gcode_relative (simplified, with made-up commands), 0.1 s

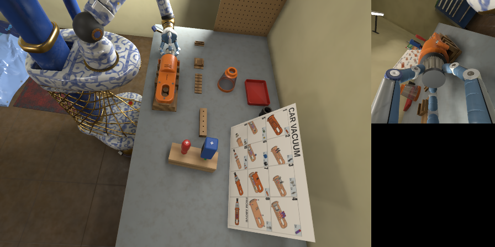R 378 108 843, 14 -99 -8, 0 8 -100, 38, tips 0 -27 146, 25 14 146, -22 13 146. Base. Camera 435 -658 1582, 5 44 -90, 100 5 8

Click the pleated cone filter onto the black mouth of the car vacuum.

G91 G1 X0.1 Y-2.1 Z0.9 A0.0 B0.0 C0.0 S23.8
